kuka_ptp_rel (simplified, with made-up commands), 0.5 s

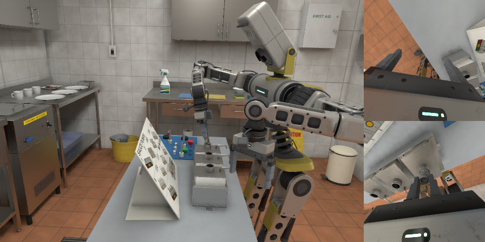R joints 104 39 -111 121 -73 71 102, 317 -107 193, -20 10 -97, -46 -89 0, 23. L joints 124 93 -119 126 -88 95 66, 310 380 233, 1 0 -100, 55 -84 0, 110. Torso joints 466. Base. Camera 629 1033 607, -16 -94 -29, -99 16 2

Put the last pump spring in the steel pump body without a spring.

R: PTP_REL {A1 1.39, A2 -1.64, A3 -1.62, A4 4.65, A5 -7.15, A6 -1.65, A7 7.56}
R: GRIP(18.0)
